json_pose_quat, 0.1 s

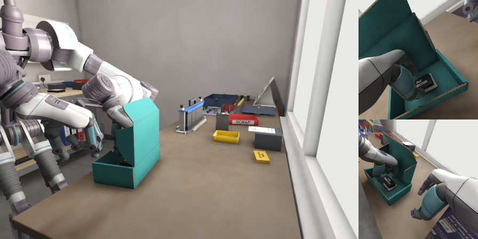R 682 -138 154, -17 20 -97, 75 66 0, 31, tips 21 23 154, 22 93 155, 8 54 93. L 640 69 65, 0 1 -100, -96 -27 0, 28, tips 21 -25 153, 22 -91 155, 9 -54 92. Base. Camera 1136 -409 364, -50 83 -26, 86 52 0
{"right": {"position": [0.682, -0.138, 0.154], "rotation": [0.118, -0.411, -0.902, -0.054], "gripper": 0.031, "thumb": [0.021, 0.023, 0.154], "index": [0.022, 0.093, 0.155], "middle": [0.008, 0.054, 0.093]}, "left": {"position": [0.640, 0.069, 0.065], "rotation": [0.001, -0.797, 0.604, 0.004], "gripper": 0.028, "thumb": [0.021, -0.025, 0.153], "index": [0.022, -0.091, 0.155], "middle": [0.009, -0.054, 0.092]}, "base": [0.000, 0.000, 0.000]}

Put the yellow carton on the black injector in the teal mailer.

{"right": {"thumb": [0.021, 0.022, 0.153]}, "left": {"position": [0.621, 0.064, 0.109], "rotation": [0.001, -0.797, 0.604, 0.005], "gripper": 0.036, "thumb": [0.021, -0.018, 0.153], "index": [0.021, -0.098, 0.155], "middle": [0.009, -0.054, 0.093]}}
